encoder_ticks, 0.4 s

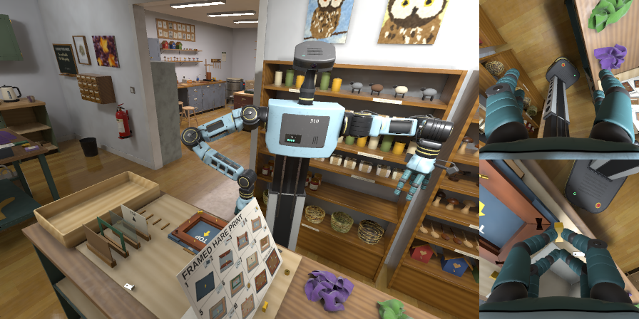R joints 36 69 -84 134 -136 72 138, 257 -221 100, 0 0 -100, -39 92 0, 1, tips 18 -8 130, 19 9 131, -19 6 130, -19 -4 130. L joints 96 99 -82 132 -81 101 -14, 318 369 374, 0 0 -100, 67 -74 0, 112, tips 19 66 131, 19 -66 131, -19 -66 131, -19 66 131. Torso joints 883. Base. Camera 1070 -174 787, -90 -9 -42, -12 99 4
2454,2838,1092,3567,500,2866,3615,1,18,-8,130,19,9,131,-19,6,130,-19,-4,130,3145,3176,1110,3551,1124,3196,1887,112,19,66,131,19,-66,131,-19,-66,131,-19,66,131,883,0,0,2048

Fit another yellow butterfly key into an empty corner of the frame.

2447,2885,1106,3505,535,2790,3564,0,18,16,116,19,-29,104,-19,-28,105,-19,29,104,3145,3177,1110,3552,1124,3196,1887,112,19,66,131,19,-66,131,-19,-66,131,-19,66,131,883,0,0,2048
